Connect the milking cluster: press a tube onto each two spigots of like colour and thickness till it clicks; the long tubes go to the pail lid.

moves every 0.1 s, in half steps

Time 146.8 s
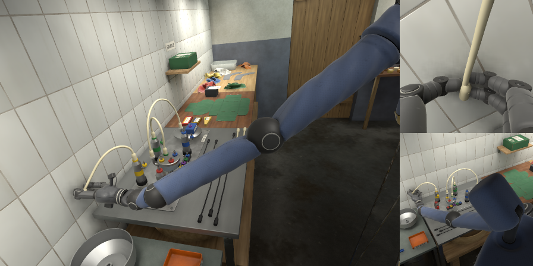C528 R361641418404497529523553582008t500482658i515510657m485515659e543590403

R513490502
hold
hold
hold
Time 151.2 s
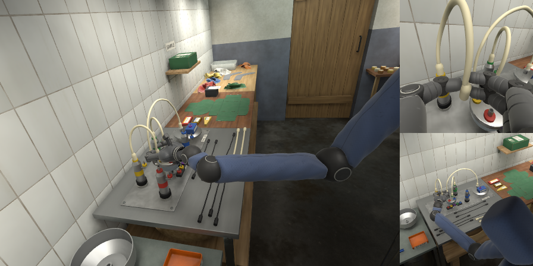C528 R434628458432527568571498571008t500482658i515510657m485515660e601625402

R507524572502510487500e472482527
R501522555501508490500e470478520
R497518539502508492500
R495512524501506495500
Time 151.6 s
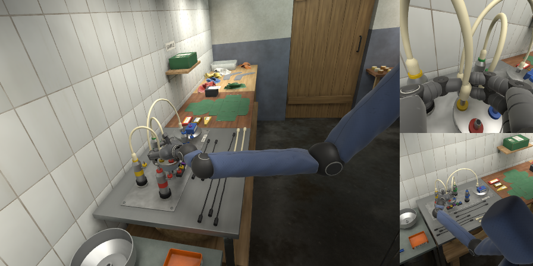C528 R433633469438530573574492566008t500482658i515510657m485515660e596622407

hold
R501498502499500498500
hold
hold
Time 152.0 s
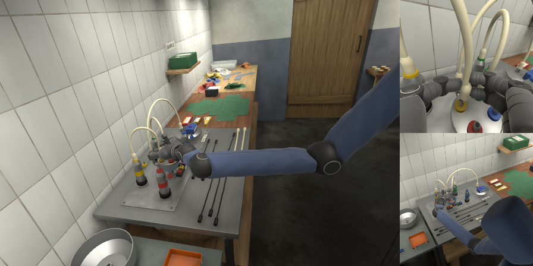C528 R433634470439531573574491566008t500482658i515510657m485515660e595621407

R502494496
hold
R500496496
R497498495
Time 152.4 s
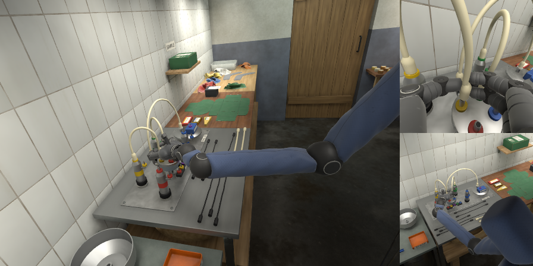C528 R433634470439531573574491566008t500482658i515510657m485515660e595621407

hold
R500496496
hold
hold
Rt500514492i500493497m500486494
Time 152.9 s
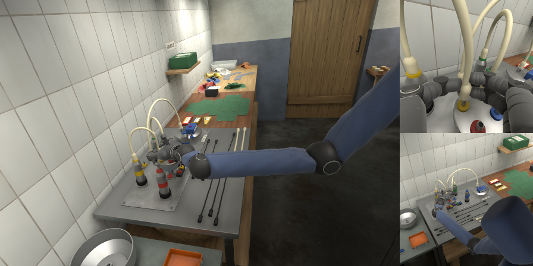C528 R432634469439531573574491566008t500482658i515510657m485515660e594621406

R504498500502500499500t500518490i500490495m500483492
R505502501502500496500t500518489i500489495
R504504500502500496500
R502502499502500496500
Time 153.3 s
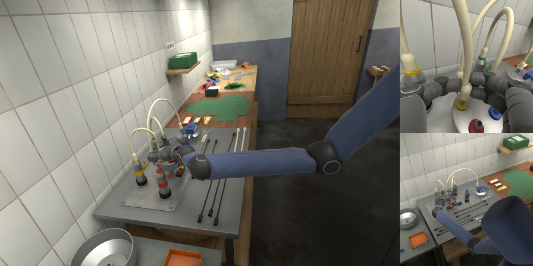C528 R433635470439531573574489566007t500483658i515509657m485515660e594621407

R502504499t500518489m500482491
R502504499t500517490m500483492
R503506498t500514492i500492497m500485493
R503504498t500513493i500493498m500486494
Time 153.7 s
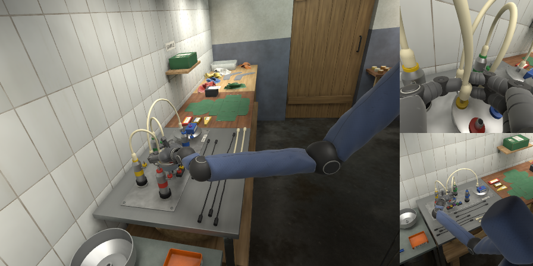C528 R433637470440531573574488566008t500482658i515509657m485516660e594621407

R503506498
R502506499
R502508499
R503508498
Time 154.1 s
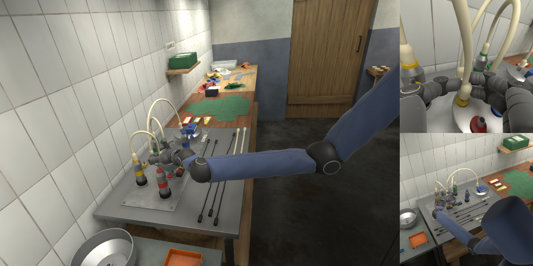C528 R432639470440531573574488566009t500482659i515510658m485516661e594621406

R503510498t500515491i500492496m500485492
R503510498t500517490i500491496m500483491
R503510498t500519489i500489495m500481490
R503512498t500519488
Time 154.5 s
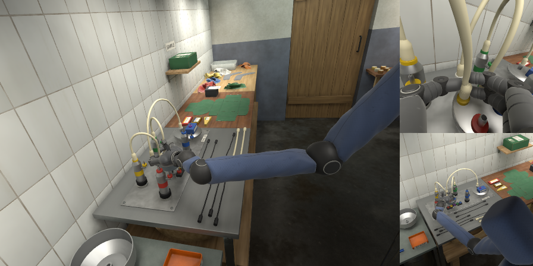C528 R432641470440531573574488566008t500482659i515509657m485516661e594621406

R503512498i500489495
R505516497t500519488
R505520497
R505522497
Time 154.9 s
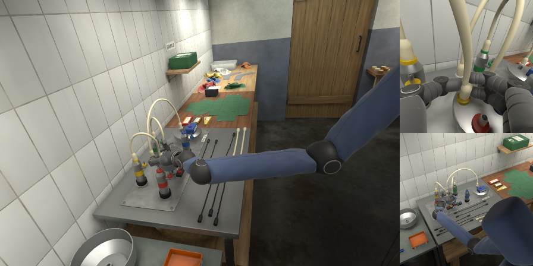C528 R432642470439531573574488566008t500482658i515509657m485516661e594620406

R505526497
R505528497
R507530496
R507526496
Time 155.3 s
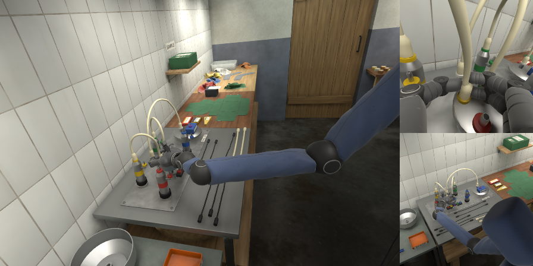C528 R432643470440532573574488566008t500482658i515509657m485516661e593620406

R507530496
R507534496
R509538495e505506509
R509540495e507506508
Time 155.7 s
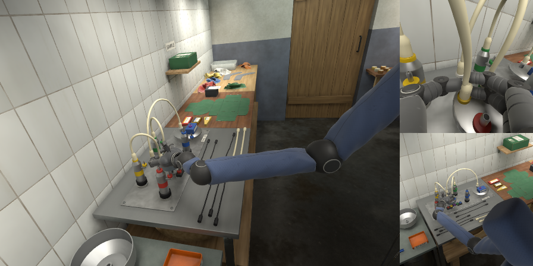C528 R432643470439532573574489566008t500482658i515509658m485516661e593620407

R500498500500500500500e497498495
hold
hold
R502500496
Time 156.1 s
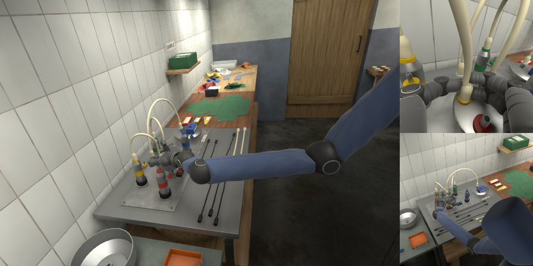C528 R431643470439533573574489567007t500483657i515509657m485517661e593620406

hold
hold
R502494496
R502490496
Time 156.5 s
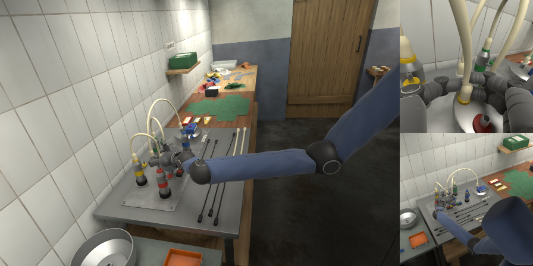C528 R432643470439532573574489567007t500483658i515509657m485517661e594620406

hold
R501490497
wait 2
R503494498500500500500
hold
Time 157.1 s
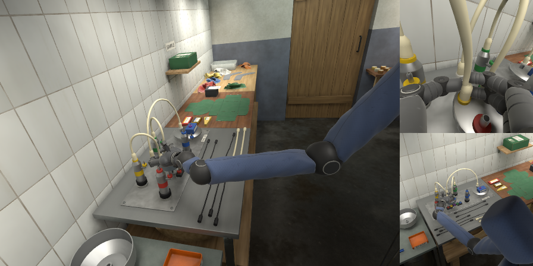C528 R432643470439532573574489567007t500483658i515509658m485517661e594621406

hold
hold
R503496498
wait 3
R503494498t500518489
R503492498t500511493i500496497m500488493
R502490499t500499499i500508501m500500497
Rt500491502i500515502m500508499
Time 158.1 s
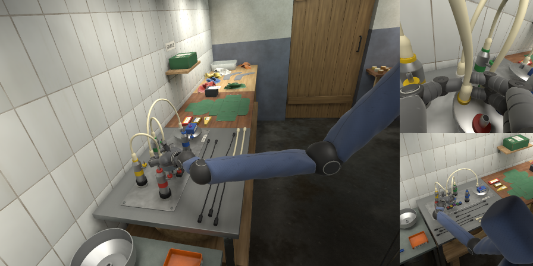C528 R432643470439532573574489567010t500482658i515512658m485517660e594621406

Rt500490502i500515502m500509499
Rt500492500m500508500
Rt500497499i500504500m500503500
Rt500500499
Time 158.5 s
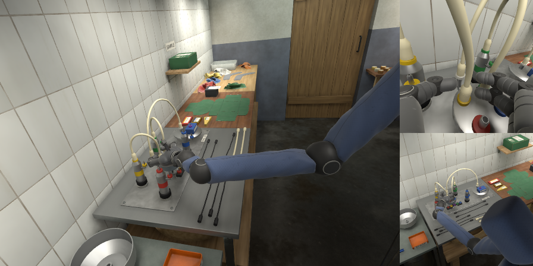C528 R432642470439532573574489567031t500472658i515526660m485526660e594620406

Rt500501500i500499500
R503496498
R504494495
R506492494
R508490491
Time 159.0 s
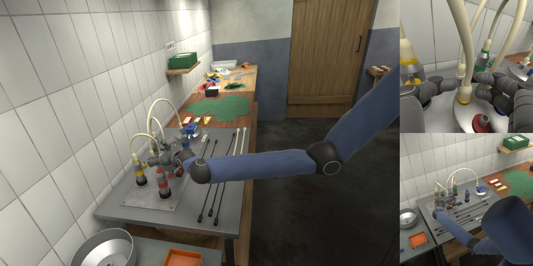C528 R432642470439532573574489567030t500473658i515525660m485526660e594621406

R511486487
R513482483
R519480480
R521480476502500499500
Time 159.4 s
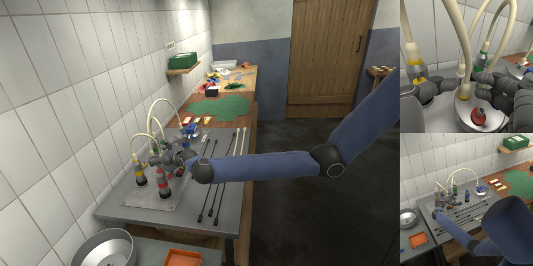C528 R435639466439532573574489567030t500473658i515525660m485526660e596622404

R521482481502494492500
R521486488501488486500
R528490496501480477500
R536494498502476471500
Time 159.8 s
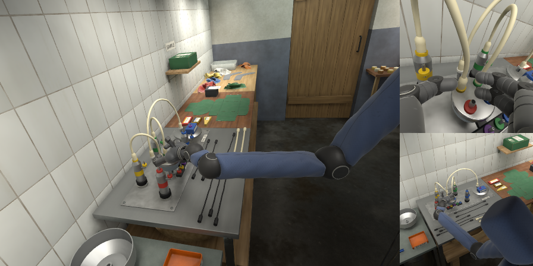C528 R440637464436540566564479574030t500473658i515525660m485526660e602626406

R544496505505472468500e540524551
R548500507504470466500e542524557
R552504510504470466500t500502499i500498500m500498500e542522557
R553508509505470468500t500502500m500497500e541518555
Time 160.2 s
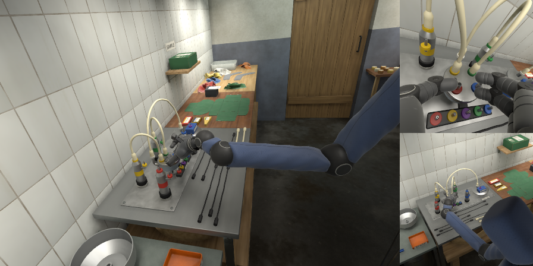C528 R450639465435553554540463584028t500474658i515524660m485525660e611632416

R554510511506468467500t500504498i500497499m500497499
R554510511505468465500t500502500i500499500m500498500
R555512512505468465500t500503499i500497499m500497499
R554514511505466465500t500498501i500501501m500501501
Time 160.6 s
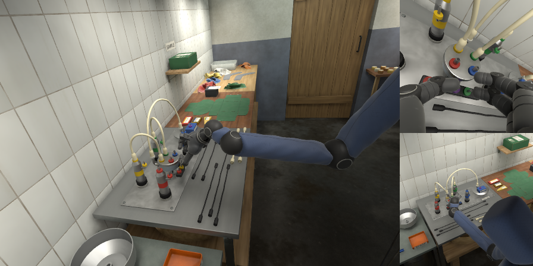C528 R461642467438567542509453588022t500477657i515522659m485522659e620635428

R553514512506466467500t500503499i500497499m500497499
R553514509505466468500t500499501i500500501m500500501
R553516509504466466500
R553518509505466465500i500501501
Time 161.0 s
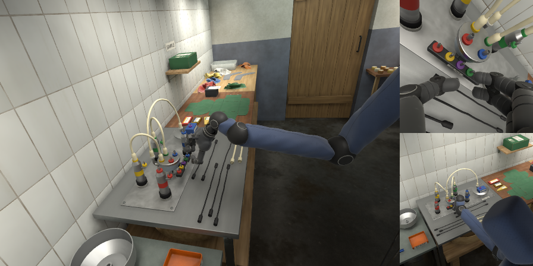C528 R472647469447579531475451583023t500477658i515522660m485522660e627636436

R552518507506466467500
R550518506504464466500
R550520506504464466500
R550522506504464466500
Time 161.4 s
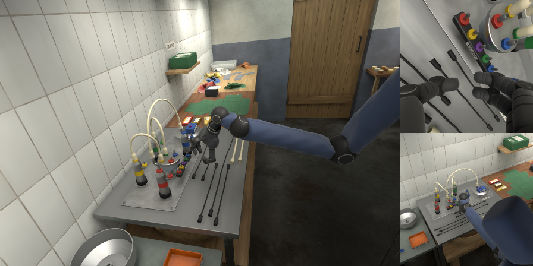C528 R483652471461589522443457570023t500476658i515522660m485522660e629637438

R548524507504466466500
R545524507504466466500
R543524508504464466500
R542524509502464467500
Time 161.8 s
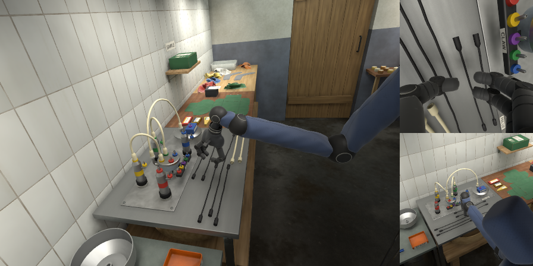C528 R493658473478596517418473551023t500476658i515522660m485522660e629636439

R534524508500466468500
R529524506500470468500
R522520506500474472500
R516518504501478477500
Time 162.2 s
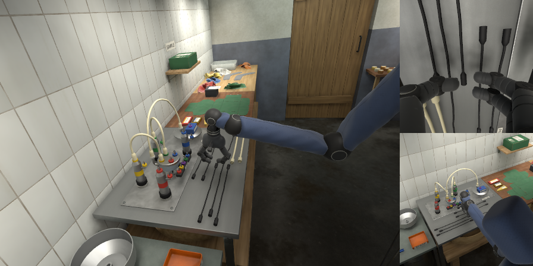C528 R498664474496599515405491531023t500476658i515522660m485522660e625634441

R510516501501482481500
R507510501501486486500
R504504500
R502498499
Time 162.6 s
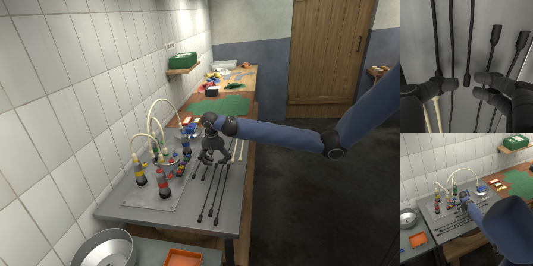C528 R500666475503599515403500523023t500476658i515522660m485522660e623633443

hold
hold
R502496499500500500500
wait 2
R500498500
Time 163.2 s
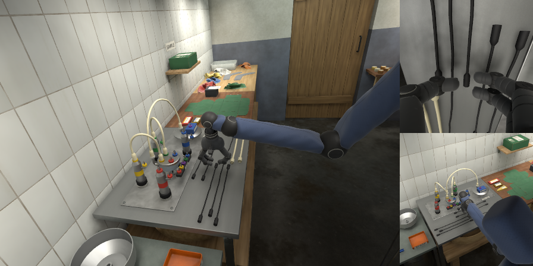C528 R499666475503599515403500523023t500476658i515522660m485522660e622633442

hold
hold
hold
R502504499494500501500
R499520498488500502500
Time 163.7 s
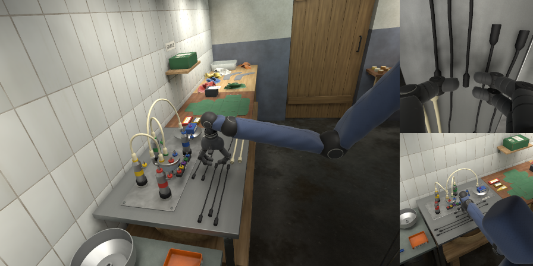C528 R499667475503599515403500523023t500476658i515522660m485522660e622633441

R498530497488500502500
R501532497
R503526501498500501500
R503520501
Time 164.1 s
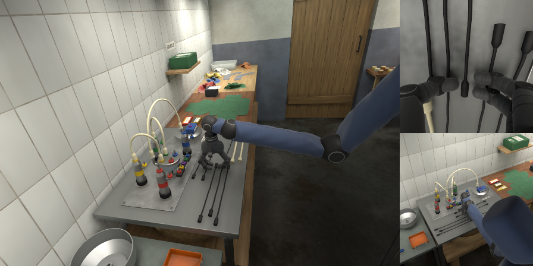C528 R498673475502600508403500523023t500476658i515522660m485522660e621634437

R502514499
R503510498t500502500i500499500m500499500
R503508498t500506500i500496501m500495500
R503502498
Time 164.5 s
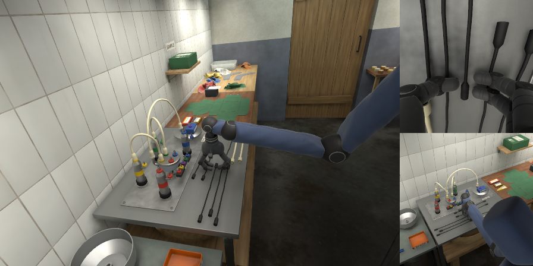C528 R499675475502600507403500523022t500476658i515521659m485521660e621633436

Rt500499500i500496501m500495500
R502502499i500496501m500495500
R503500498t500497501i500496501m500495500
R505498497i500496501m500495500
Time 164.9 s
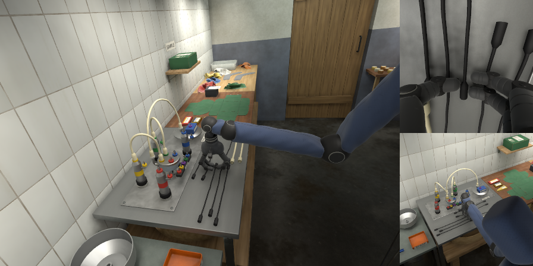C528 R498675475502600507403500523015t500478658i515516660m485514660e621633436

Rt500499501i500495500m500495500
Ri500495500m500495500
Ri500495500m500499500
Ri500495500m500501500
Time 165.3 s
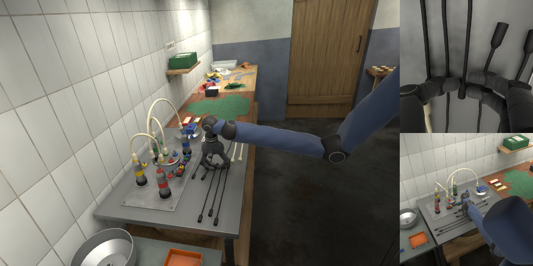C528 R498675475502600507403500523011t500477658i515511660m485510660e621634436

Ri500495500
Ri500495500
Ri500495500
Rt500504500i500499499m500499499
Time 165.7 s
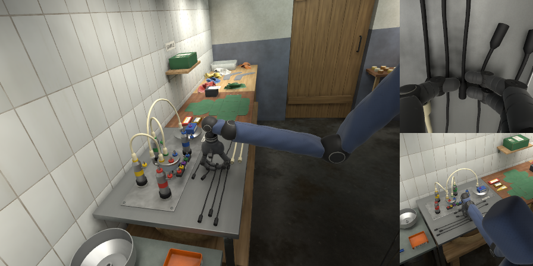C528 R498675475502600507403500523009t500477658i515506660m485511660e621634436

R503498498t500506499i500499498m500497498
Rt500506499m500496499
R502500499i500498499m500496499
Rt500504499
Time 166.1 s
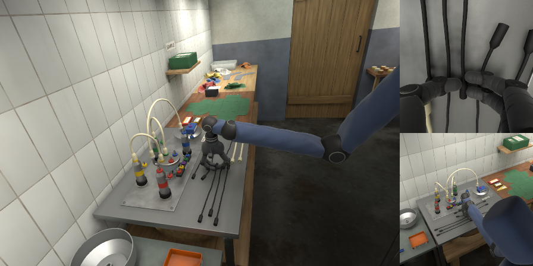C528 R499675475502600507403500523006t500480658i515506660m485511660e621634436

Ri500497499
hold
Rt500504499
hold
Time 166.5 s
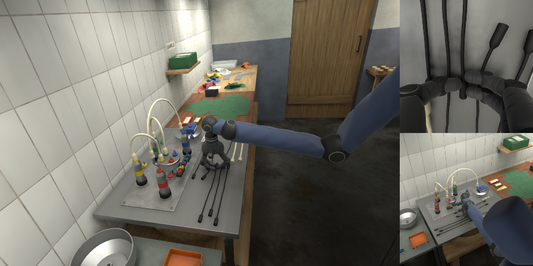C528 R498675475502600507403500523006t500480659i515506660m485511661e621634436

hold
R506490499502510503500m500496498
R512482500505520509500t500505498
R521472504505528513500
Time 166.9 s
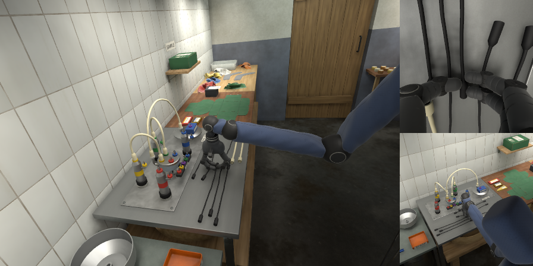C528 R499674475500600509405497530005t500480659i515506660m485511661e623634437

R530460508503534514500m500495498
R537454513503540517500
R541452516502542520500
R546452520499542519500i500497499
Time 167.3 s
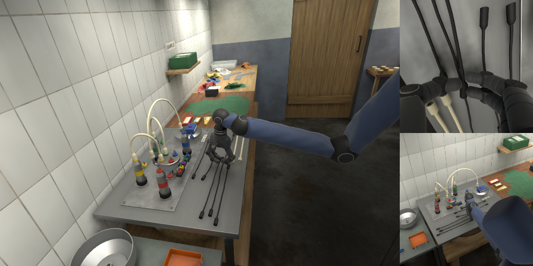C528 R506665478490599512418485555005t500481659i515506660m485511661e633638440

R547452522497542520500
R546450524497542520500
R549452525496540521500
R550450527494540522500
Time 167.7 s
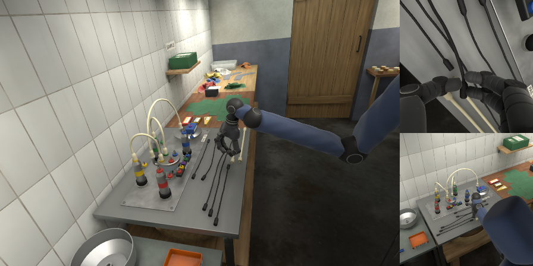C528 R515655484479597514441476577005t500481659i515506660m485511661e644641441

R548450528492540523500
R546450529491538524500
R545452530491538524500
R543452531490538522500
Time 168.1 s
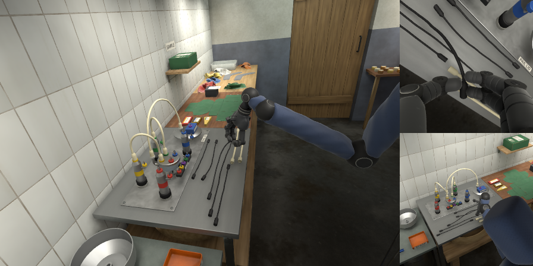C528 R524645490466593514470475592005t500481659i515506660m485511661e651644436

R541452532488538523500
R539450536490538527500
R536448535494538526500
R531446538500538525500
